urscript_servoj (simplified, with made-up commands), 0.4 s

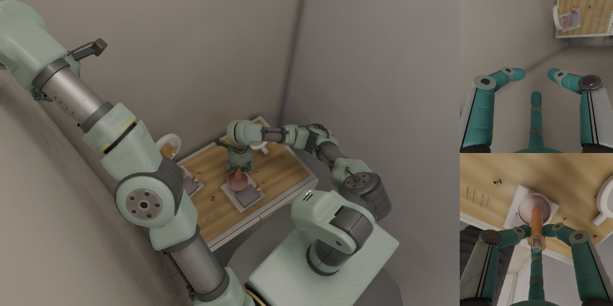R joints 46 34 -49 112 116 -146 -143, 455 -192 170, 3 0 -100, -19 -98 -1, 18, tips 0 -17 146, 15 9 146, -14 9 146. L joints 142 -10 124 24 -65 -134 61, 586 154 772, 41 -20 -89, -89 -30 -34, 40, tips 0 28 147, 24 -14 146, -24 -14 147. Torso joints 494. Base. Camera 35 236 1265, 38 -35 -86, -69 -72 -2
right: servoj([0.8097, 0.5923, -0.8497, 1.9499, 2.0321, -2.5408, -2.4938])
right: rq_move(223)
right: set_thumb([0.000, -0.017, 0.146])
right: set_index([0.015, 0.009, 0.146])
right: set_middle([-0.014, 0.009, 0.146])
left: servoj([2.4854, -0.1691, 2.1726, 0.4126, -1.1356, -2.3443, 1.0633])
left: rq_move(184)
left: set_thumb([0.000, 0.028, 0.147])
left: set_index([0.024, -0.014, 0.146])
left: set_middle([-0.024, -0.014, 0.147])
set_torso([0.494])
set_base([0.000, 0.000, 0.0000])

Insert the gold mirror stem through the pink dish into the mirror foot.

right: servoj([0.8347, 0.5764, -0.8724, 1.9064, 2.0689, -2.5464, -2.5133])
right: rq_move(249)
right: set_thumb([0.000, 0.006, 0.132])
right: set_index([-0.015, -0.008, 0.124])
right: set_middle([0.016, -0.009, 0.123])
left: servoj([2.4843, -0.1663, 2.1749, 0.4071, -1.1349, -2.3469, 1.0681])
left: rq_move(183)
left: set_middle([-0.024, -0.014, 0.146])
set_base([0.000, 0.000, 0.0001])
